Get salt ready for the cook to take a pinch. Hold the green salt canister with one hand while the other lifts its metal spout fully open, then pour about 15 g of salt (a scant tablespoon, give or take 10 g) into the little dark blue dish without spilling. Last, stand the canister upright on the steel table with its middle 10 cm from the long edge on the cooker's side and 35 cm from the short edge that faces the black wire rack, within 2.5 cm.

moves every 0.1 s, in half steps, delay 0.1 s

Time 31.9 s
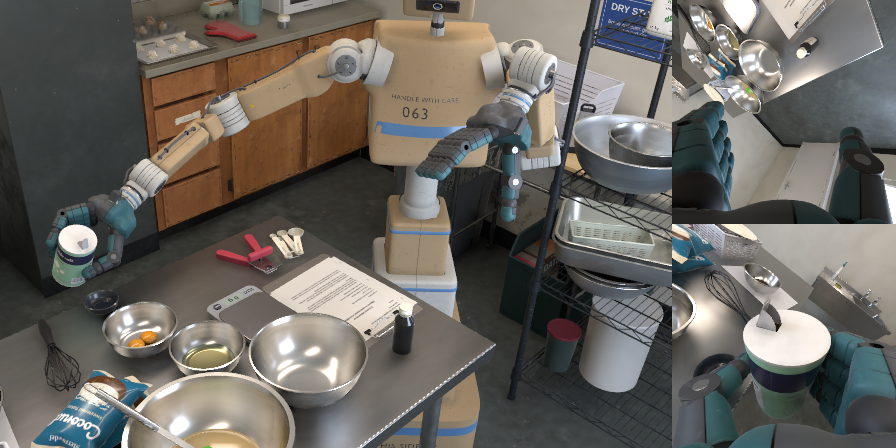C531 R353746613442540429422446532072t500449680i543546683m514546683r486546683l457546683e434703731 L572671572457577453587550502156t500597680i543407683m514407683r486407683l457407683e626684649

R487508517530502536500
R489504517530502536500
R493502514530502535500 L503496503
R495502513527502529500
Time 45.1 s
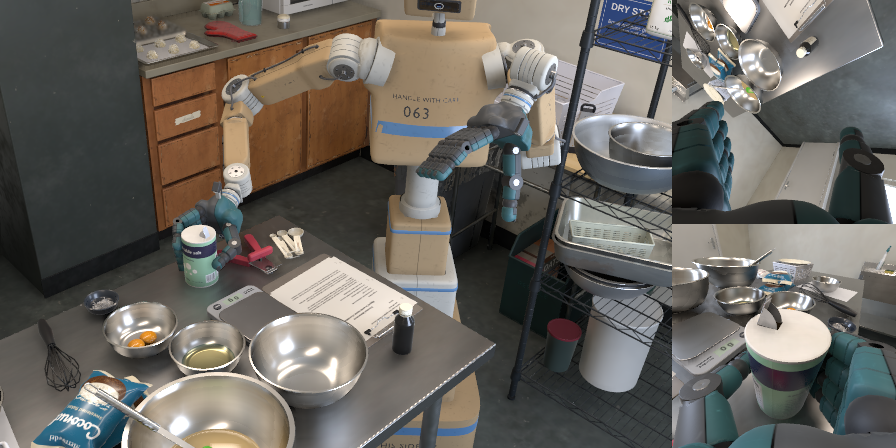C531 R423758635472532410404494528071t500449680i543546684m514546684r486546684l457546684e440707772 L572671571457577453587550502156t500597680i543407683m514407683r486407683l457407683e626683649

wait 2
Rt500513498i500494499m500494499r500494499l500494499
Rt500501500i500499500m500499500r500499500l500499500
Rt500499500i500501500m500501500r500501500l500501500
Rt500499500i500502500m500502500r500502500l500502500
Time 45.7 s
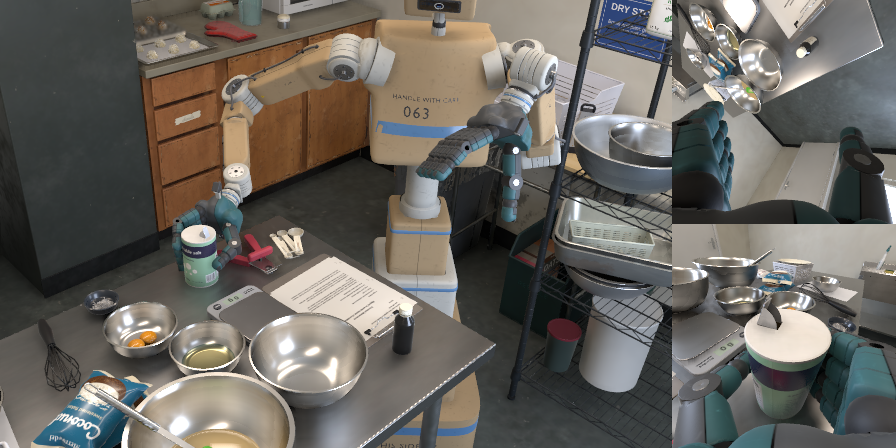C531 R423758635471532410404494528074t500447680i543547684m514547684r486547684l457547684e440707772 L572671571457577453587550502156t500597680i543407683m514407683r486407683l457407683e626683649

Rt500499500i500502500m500502500r500502500l500502500
Rt500498500i500503500m500503500r500503500l500503500
Rt500492500i500508500m500508500r500508500l500509500
Rt500485500i500513500m500513500r500513500l500514500
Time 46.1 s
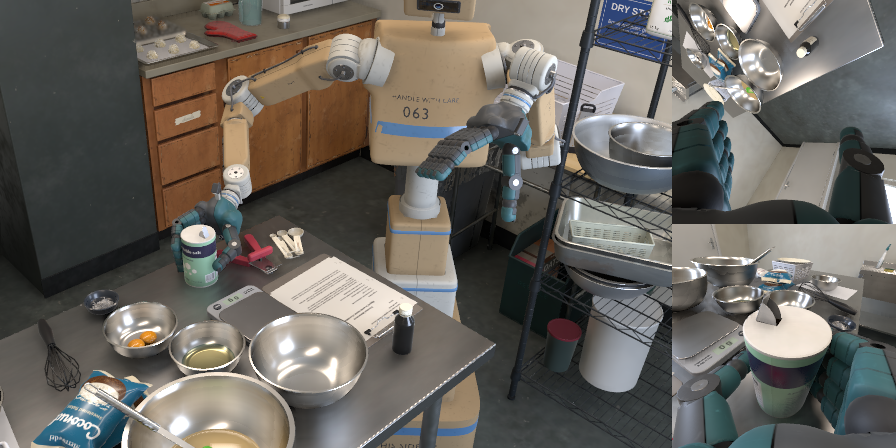C531 R423759635471532410404495529080t500445680i543551684m514551684r486551684l457551684e441708773 L572671571457577453587550502156t500597680i543407683m514407683r486407683l457407683e626683649

Rt500482500i500517500m500517500r500517500l500517500
Rt500487500
Rt500493500
hold
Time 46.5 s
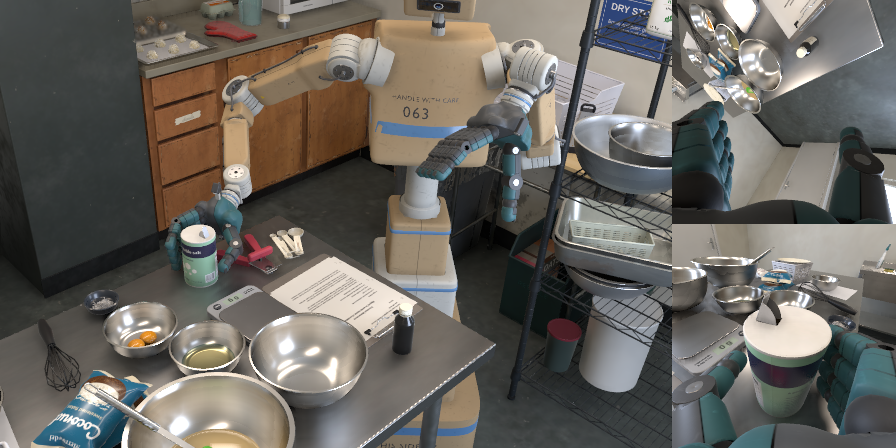C531 R423759635471532410404495529111t500430680i543567684m514567684r486567684l457567684e441708773 L572671571457577453587550502156t500597680i543407683m514407683r486407683l457407683e626684649

hold
R501494504
R501492504
R501490506
R504488511
